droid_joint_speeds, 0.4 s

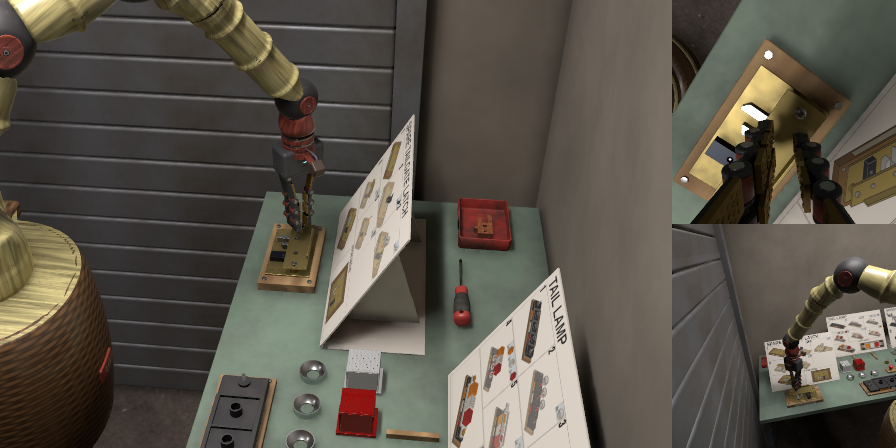R joints -39 29 35 79 0 37 -86, 511 384 86, 0 0 -100, 82 57 0, 16. Torso joints 263. Base. Camera 647 -972 1078, -4 80 -59, 100 5 0

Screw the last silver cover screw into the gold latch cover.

[-0.07, 0.11, -0.05, -0.12, 0.00, 0.06, -1.22, 0.88, 0.000, 0.000, 0.000, 0.000]
